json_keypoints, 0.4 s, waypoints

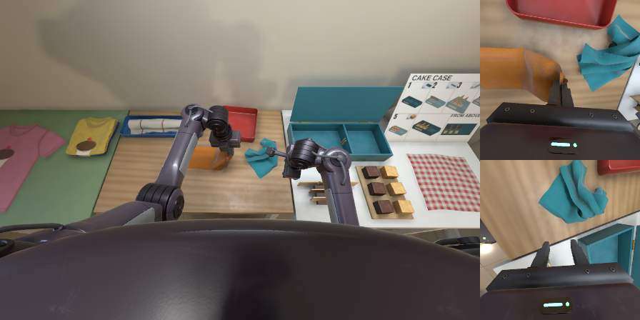R 430 -180 111, 27 0 -96, 94 -19 27, 42. L 509 39 86, -2 -15 -99, -11 -98 15, 3. Base. Head 0 62. Camera 120 -1 756, 47 0 -88, 0 -100 0
{"right": {"points": [397.3, -179.2, 226.5, 401.0, -173.5, 102.8, 459.2, -185.5, 119.3]}, "left": {"points": [511.7, 57.0, 204.8, 508.2, 27.6, 87.9, 510.7, 49.9, 84.4]}, "base": [0.0, 0.0, 0.000], "head": [0.000, 1.082]}

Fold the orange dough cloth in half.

{"right": {"points": [397.3, -179.0, 226.4, 401.0, -173.3, 102.7, 459.2, -185.3, 119.2]}, "left": {"points": [509.3, 64.4, 207.2, 509.1, 35.5, 90.2, 511.6, 57.6, 86.9]}, "base": [0.1, 0.2, 0.000], "head": [-0.001, 1.081]}
